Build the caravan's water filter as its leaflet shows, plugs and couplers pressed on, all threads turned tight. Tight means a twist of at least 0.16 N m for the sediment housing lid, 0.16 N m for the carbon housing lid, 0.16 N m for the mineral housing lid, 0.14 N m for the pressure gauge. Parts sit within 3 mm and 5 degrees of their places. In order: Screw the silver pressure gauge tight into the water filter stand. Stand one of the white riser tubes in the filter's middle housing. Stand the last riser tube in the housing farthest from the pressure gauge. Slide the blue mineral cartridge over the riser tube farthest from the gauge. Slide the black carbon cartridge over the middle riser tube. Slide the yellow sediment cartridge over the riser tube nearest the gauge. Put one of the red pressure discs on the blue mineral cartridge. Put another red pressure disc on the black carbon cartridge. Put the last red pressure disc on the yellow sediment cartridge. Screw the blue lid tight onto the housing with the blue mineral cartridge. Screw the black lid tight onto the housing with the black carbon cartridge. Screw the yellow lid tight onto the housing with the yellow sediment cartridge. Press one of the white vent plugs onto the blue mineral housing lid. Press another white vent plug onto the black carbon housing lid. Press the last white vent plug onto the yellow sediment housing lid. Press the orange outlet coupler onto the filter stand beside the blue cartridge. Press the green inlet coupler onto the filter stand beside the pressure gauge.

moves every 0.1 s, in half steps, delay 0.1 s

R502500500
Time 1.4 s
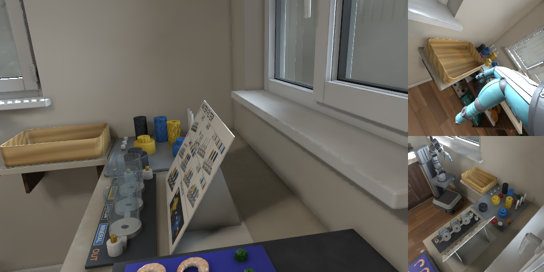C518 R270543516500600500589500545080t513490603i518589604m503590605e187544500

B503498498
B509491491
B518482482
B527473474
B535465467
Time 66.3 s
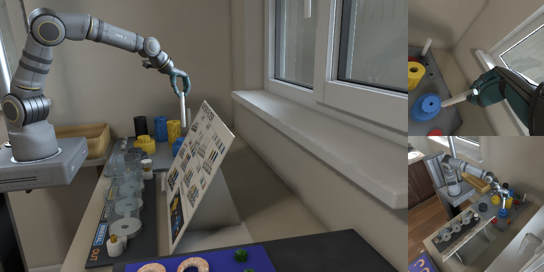C518 R476547535508600505584491553009t513528605i518551605m504548606e388484475

R478478380500506502500t499506499i500498500m497502498
R476478380500506500500t500508499i500497500m497502497e434484460
R474480380500506500500t501509498i500495499m499500498e439490456
R474482380500506500500t501509498i500493498m502498500e441498452
R474484380500506502500i499491497m503498502e445504448
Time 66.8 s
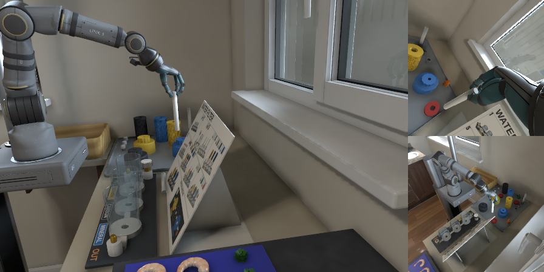C518 R470543509508600505586490550008t511530605i519552606m502551603e374481465

R472484380500506502500e447510445
R470486380500506502500t500500499i499498499
R470488380500508500500i498497499m500496500
R468490382t501501498i498495498m500495500
R467492384500506500500t501503498i498494498
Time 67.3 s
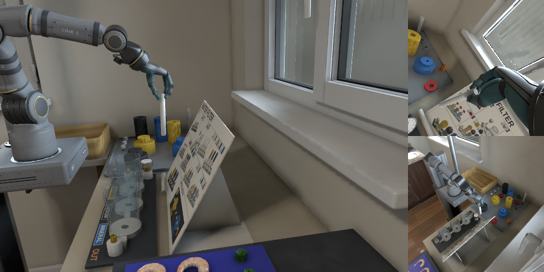C518 R464540483508600505588490546010t511527605i517551605m503548606e362484453

R463494383498506502500t502506498i500494498m500497499
R461498383498506502500t502510498i501494498m500499498
R459502385498506502500
R457506387
R453512391500506500500
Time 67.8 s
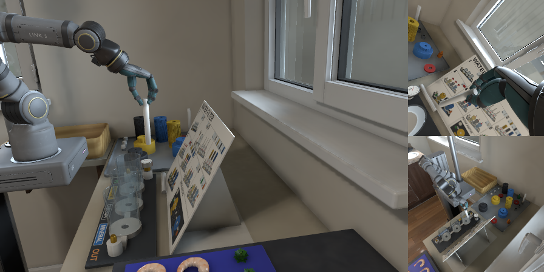C518 R455539458508600504590491542008t513528605i518550605m503548605e351490444

R448520398
R446526410500504500500
R450530435500504502500
R459528459
R475520480
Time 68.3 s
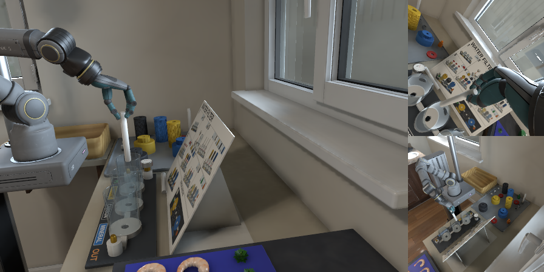C518 R444545440508600504591491539008t513528605i518550605m503548605e340497440

hold
hold
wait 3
R502500502
R502500504
hold
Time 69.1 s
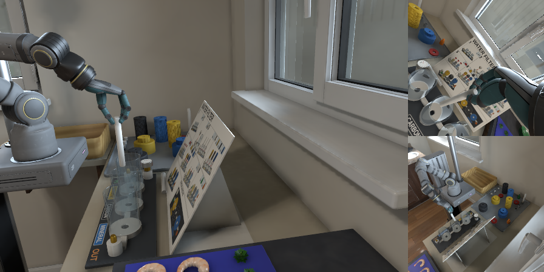C518 R442546439508600504592491539008t513528605i518550605m503548605e339497440

R504500502
hold
hold
hold
R498524500494500498500
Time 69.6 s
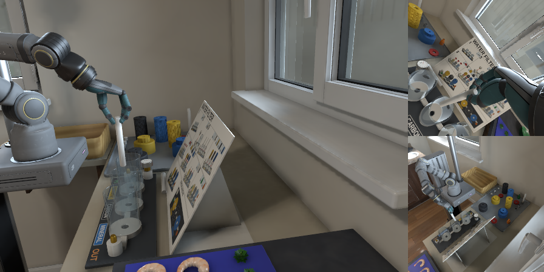C518 R442546439508600504592491539008t513528605i518550605m503548605e339497440

R496546502490500493500
R496568502487500491500
R498572502487500491500
R500576502490500495500
R502576500
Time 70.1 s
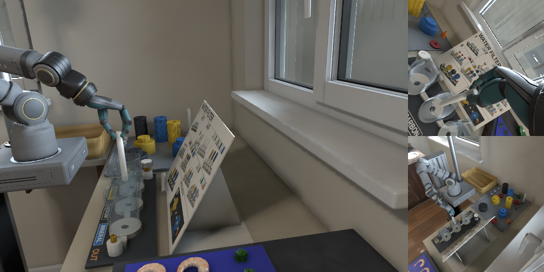C518 R442559439513599496591490540008t513528605i518550605m503548605e337498439

R502568500
R502554500
R502532500
hold
hold
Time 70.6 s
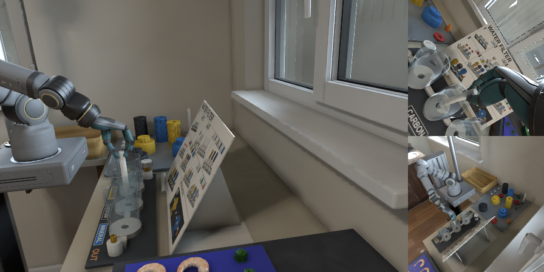C518 R442570439513599495591490540008t513528605i518550605m503548605e340500437

hold
R500512500
R500524498
R500528498
R502524500
R502522500
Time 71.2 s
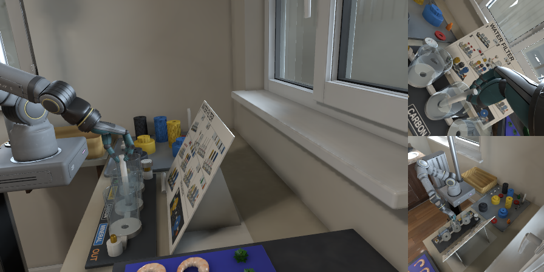C518 R442574439513599495591490540008t513528605i518550605m503548605e341501436

R502522502
hold
hold
R502502500
hold
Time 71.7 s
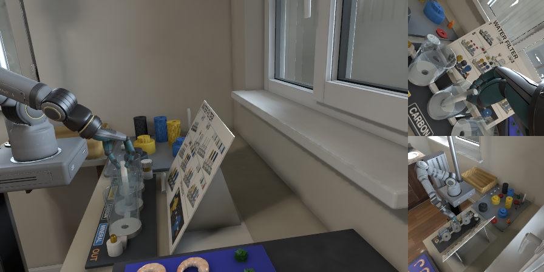C518 R442577439513599495591490540008t513528605i518550605m503548605e342501435

hold
Rt501506498i499500500m500501500
Rt500502499i499500500
Rt500499500i500500499
Rt500498501i501500500
Rt500498500i501501500m500501500
Rt500497500i500502500m500503500
Rt500495500i500505500m500507500
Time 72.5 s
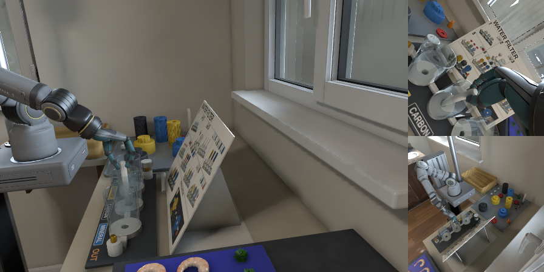C518 R442577439513599495591490540013t512526605i519553605m503550605e342501435

R502494500t500491500i500509500m500511500
R508470503
R518442507i499504500
R539422525
R559418546
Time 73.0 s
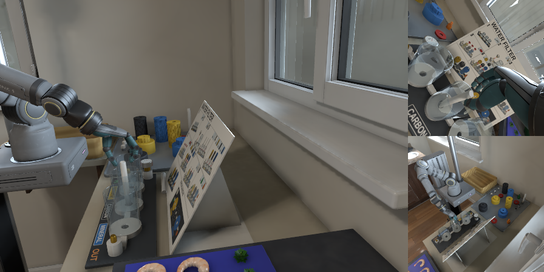C518 R443571440513599495591490540031t512517605i518561605m503561605e342498437

R573424573500502500500
R578436589498504500500
R576448601496506500500
R573458609494510500500
R565472616492512501500
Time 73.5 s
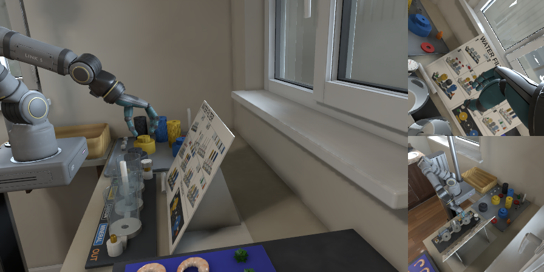C518 R459556456512599493592491538032t512517605i517561605m503561605e357486448

R558486620490514501500
R545504611492512501500
R534518598492510501500
R522528588494510500500e541490577
R511544583494510500500e539498555
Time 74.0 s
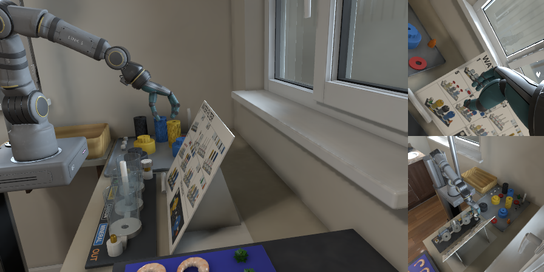C518 R469556480509598485595495529032t512517605i517561605m503561605e370479472

R501562580494512502500e542504531
R489586571492512501500e549508521
R478606559492514501500e559514520
R471620542492512501500e565520516
R466626530492512503500
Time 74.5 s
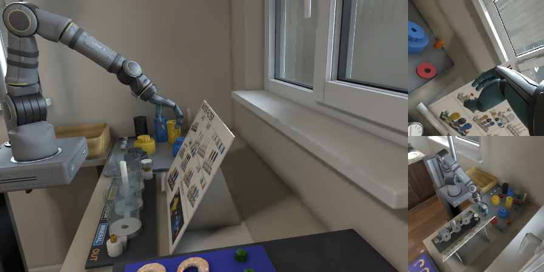C518 R467572495506598479598498520032t512517605i517561605m503561605e381481477

R467624518494510502500
R467618512496508500500
R474598506
R480576503500502500500
R488546499
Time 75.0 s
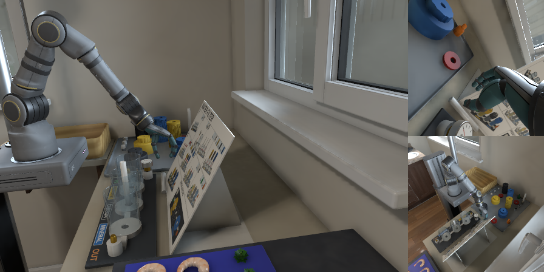C518 R460598499504597475599500514032t512517605i517561605m503561605e397489475

R494522500
hold
hold
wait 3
R500500496
hold
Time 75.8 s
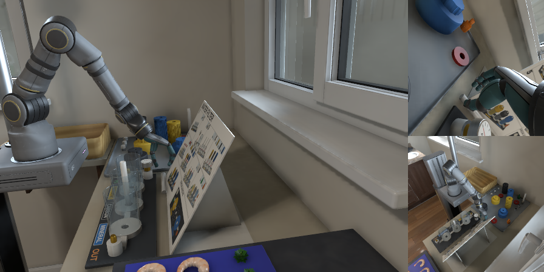C518 R459602499504597475599500514032t512517605i517561605m503561605e399491475

hold
hold
R500510494t500502500i500499500
R501520490
R501530488t501506499i500497499m500499500
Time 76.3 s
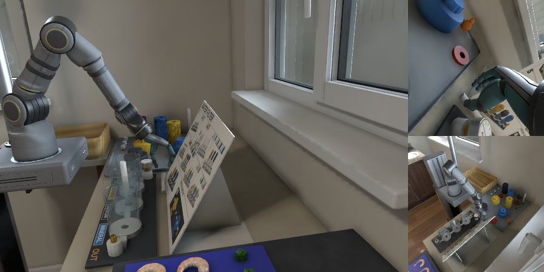C518 R459604498503597475599500514030t512518605i517561605m503561605e400492474

R501532490t500503500i500498500
R500532494t500501500i500499500m501500500
R500530496t500504499i500497500m500499500
R500520496t500501500i500498500m500496500
Rt500503500m500499500
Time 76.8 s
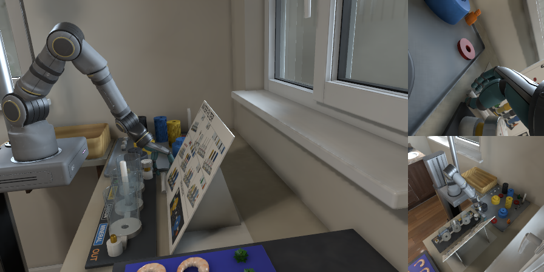C518 R459610496503597475599500514024t513522604i517558605m503560605e404496472

R500502498t500499500m500499500
Rt500501500i500499500
Rt500504499i500497499m500498500
hold
R500500498t500504499i500497500
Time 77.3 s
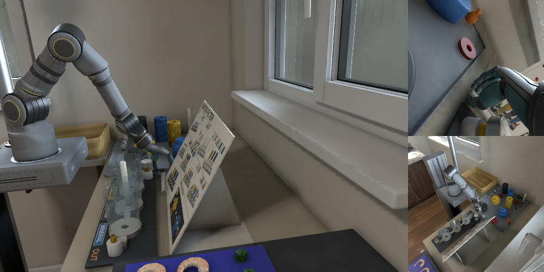C518 R459610496504597475599500514019t513525604i517556605m503557605e405497472

Rt500503500i500497500m500499500
Rt500503500m500499500
Ri500498500m500498500
Rt500501500
R500498500i500498500
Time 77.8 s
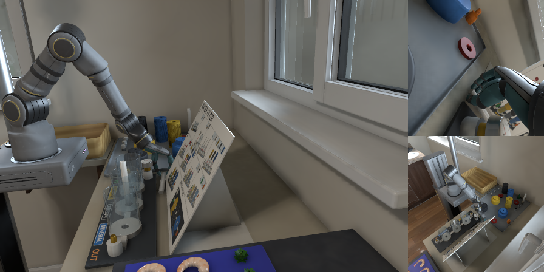C518 R459610496504597475599500514014t513527604i517554605m503555605e405497472

R500498506t500502500m500499500
R499500514i500497500
R499500520i500498500
R499500520m500499500
R497500520t500503499i500498499
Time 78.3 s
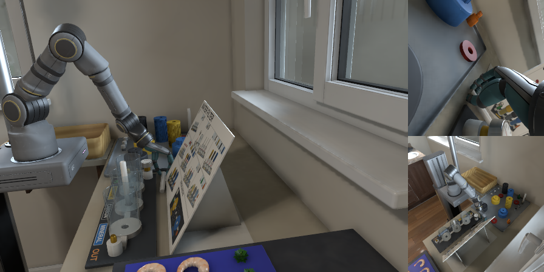C518 R459610499504597475599500514013t513527604i517553605m504554605e405497473

R497500520m500499500
hold
hold
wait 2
Rt500501500i500499500
Rt500499500i500499500
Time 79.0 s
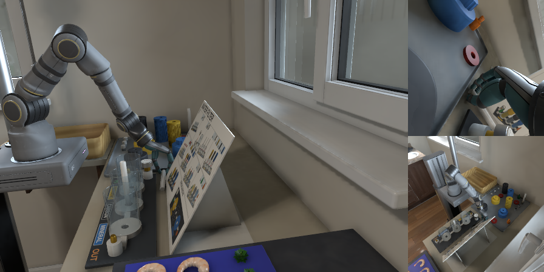C518 R458610502504597475599500514013t513528604i517553605m504553605e406497474

Ri500501500m500501500
Rt500498500i500502500m500502500
Ri500503500
Rm500502500
hold
hold
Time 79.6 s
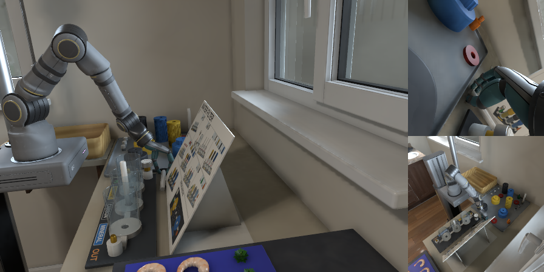C518 R458610502504597475599500514018t513525604i517556605m503556605e406497474

R502500498500502500500
R502500494500506500500
R505500492500508500500
R505502490500510500500
R505502492500508500500
R502502494
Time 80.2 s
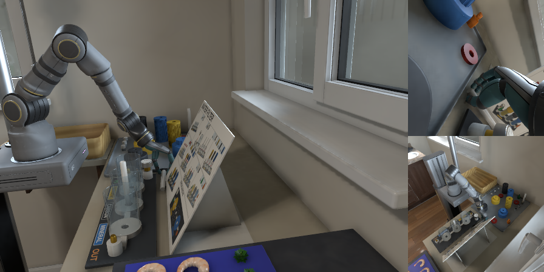C518 R459610500503597475600500509018t513525604i517555605m503556605e406497474

hold
hold
R500504498
hold
R500506498
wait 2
R500502498t500501501i500500501m500498501
R500500498t500504501i500497501m500496501
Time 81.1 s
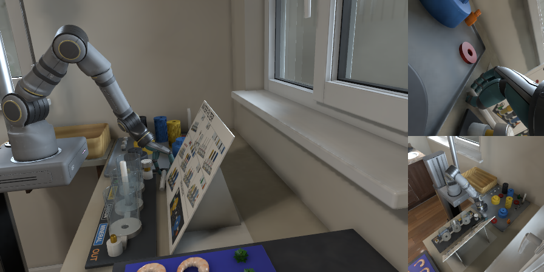C518 R459610500503597475600499508018t513525604i517555605m503556605e407498474

Rm500495500
Rt500506500i500495500m500494500
Rt500501499m500498499
R500502500t500507498i500495499m500498499
R500494500t501513496i500493498m500497498
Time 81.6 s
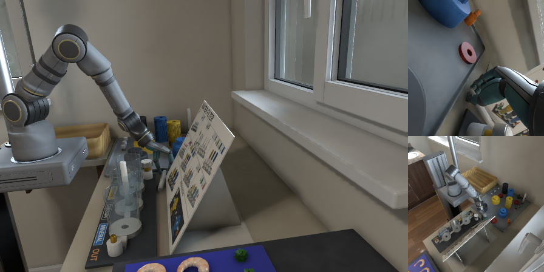C518 R459610500502597475600500508013t513527605i517552606m503552606e406497474

R498484502t502517495i500491497m500495498
R500474502
R500470502t501510496i500493497m500496498
R500470500
R500472500
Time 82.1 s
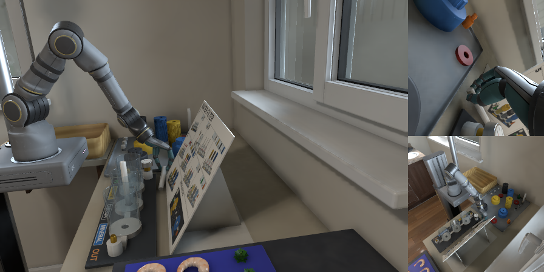C518 R459605500502597475600500508010t513529605i518552605m503551605e403494475

R500480500
hold
hold
hold
R502474500
R502448500
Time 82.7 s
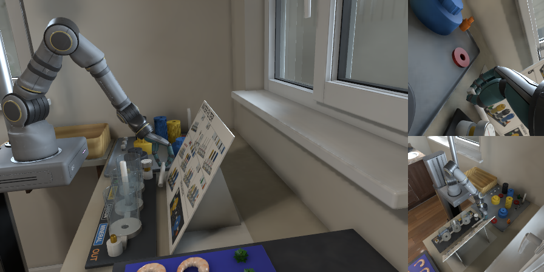C518 R459603501502597475600500508010t513528604i518552605m503551605e400492476

R506416504
R508400507
R512388507
R510388505502500500500
R508398499514502503500
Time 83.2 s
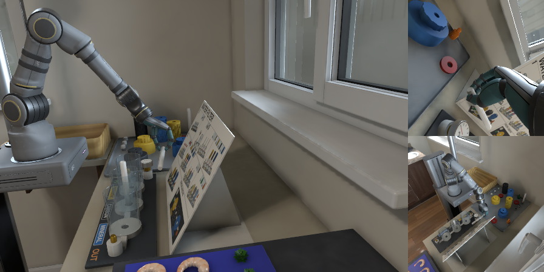C518 R460583502502597475600500508010t513528604i518552605m503551605e384482480

R502410494528504504500
R503422490538504502500
R501434488538504500500
R501446486534504500500
R501454486532504500500
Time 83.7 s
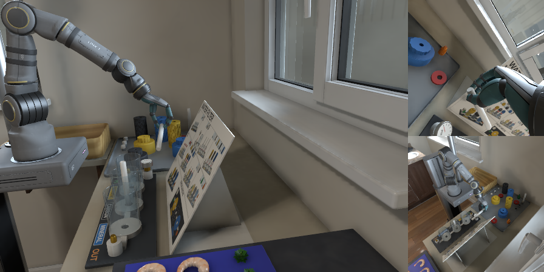C518 R461566501500600493600500506010t513528604i518552605m503551605e370478483

R499452482536504500500
R494444476546504501500
R490436469554504499500
R484432461560504498500
R481436453562506496500t501512497i499492498
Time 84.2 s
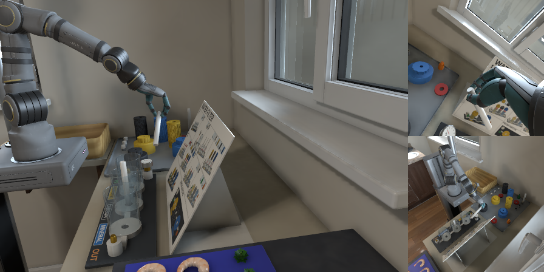C518 R459553496500596527600499501010t513528604i518552605m503551605e361477486

R474444444564506496500t502514496m501496499
R468456436564506496500t502515495i499491497
R462466429563506494500
R459478425563506494500m500495498
R453488423563506494500
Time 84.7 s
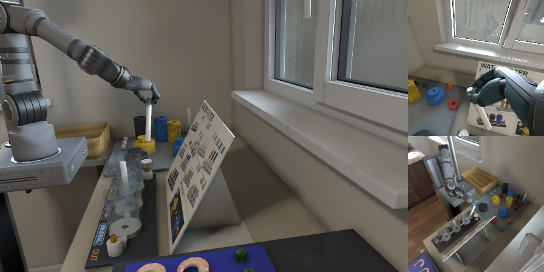C518 R452542485506573568600496495010t513529604i517552605m504552606e361477483

R447502418561506494500
R443518418555506493500
R445530422544504495500
R456534439526502498500
R469532460
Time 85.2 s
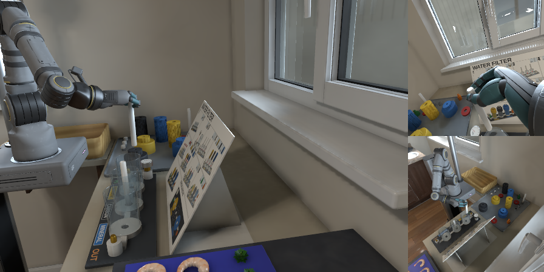C518 R442542470512541590599495489010t513529604i517552605m504552605e368478473

R483522481t501511497i500492497m500496498
Rt501509497
R500502498i500493498
Rt501510497m500497499
hold
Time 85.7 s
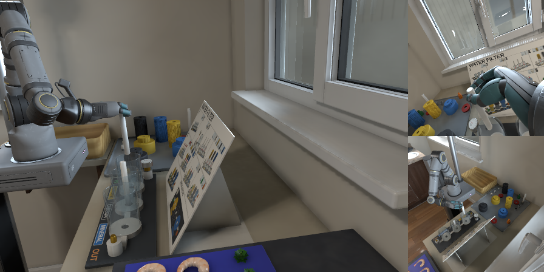C518 R438547464512537592599495489010t513528605i518552605m503551605e371480468

hold
hold
R502500502
hold
hold
hold
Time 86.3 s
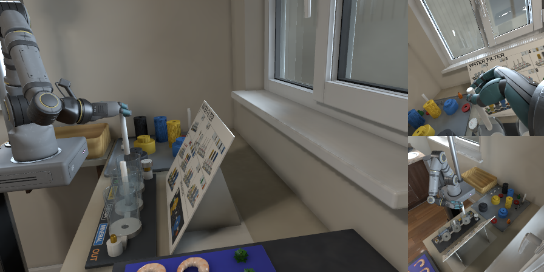C518 R438547465512537592599495489011t513528605i518552605m503551605e371480468

R502522502
R500546504
R500568504
R500576502e531524448
R500578500500500500500
R500576500t501513496i499492497
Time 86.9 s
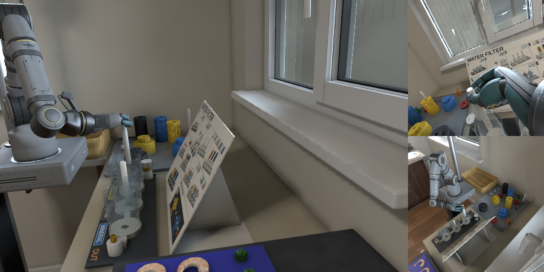C518 R437558465512537592599495489011t513528605i518552605m503551605e377484459

R502568500t501514496i499491497m501496499
R502554500t501514495m501495498
R502534500i500490497
Rt501510497i500493498m500497499
hold
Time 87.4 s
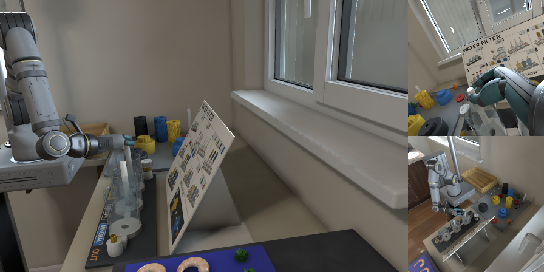C518 R438571465512537592599495489010t513529604i518552605m504552605e382489452

hold
R500512500500500504500
R500522498500500506500
R502528498
R502524498
